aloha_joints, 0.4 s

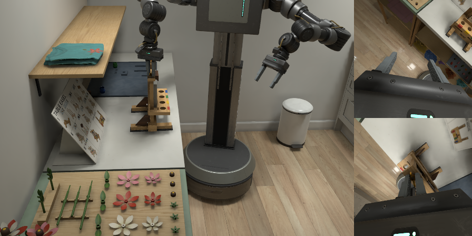R joints 109 29 -125 81 -67 20 -32, 605 -308 1096, 1 0 -100, -12 -99 0, 14. L joints 58 51 -55 120 -68 -23 -80, 536 220 1074, 46 -43 -78, -67 -74 1, 82. Torso joints 869. Base. Camera 2046 124 1734, -84 -18 -51, -21 98 1
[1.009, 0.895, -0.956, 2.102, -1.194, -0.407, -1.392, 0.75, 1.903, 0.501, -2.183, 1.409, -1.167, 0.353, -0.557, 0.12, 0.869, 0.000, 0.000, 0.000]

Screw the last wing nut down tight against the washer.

[1.007, 0.896, -0.956, 2.102, -1.192, -0.407, -1.395, 0.75, 1.844, 0.528, -2.049, 1.389, -1.276, 0.280, 0.366, 0.08, 0.870, 0.000, 0.000, 0.000]
